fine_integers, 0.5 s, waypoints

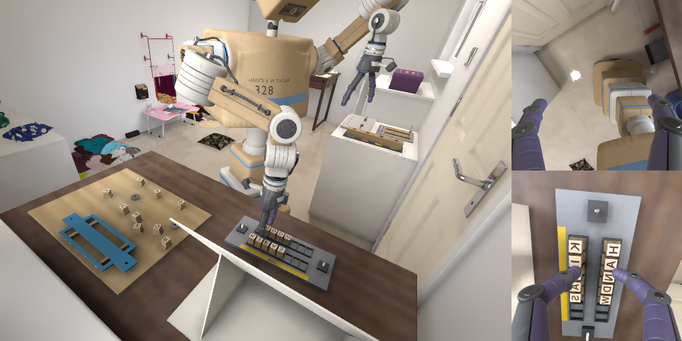R 446 -248 803, 1 0 -100, -53 84 -1, 39, tips 0 -28 146, 0 28 147. L 308 202 1090, 0 0 -100, 0 -100 0, 126, tips 0 75 146, 0 -74 147. Base. Camera 802 -574 1292, -68 50 -54, 54 84 10
44556,-24809,80292,-8735,30126,-80,3877,0,-2773,14631,0,2764,14659,30831,20178,108960,31412,-13,-10,12610,0,7456,14602,0,-7403,14656,0,0,0

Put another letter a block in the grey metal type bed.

29268,-39255,80281,-10655,29571,20,3896,0,-2771,14636,0,2798,14623,30806,20048,108979,31422,-13,19,12610,0,7456,14602,0,-7403,14656,-4,0,-4
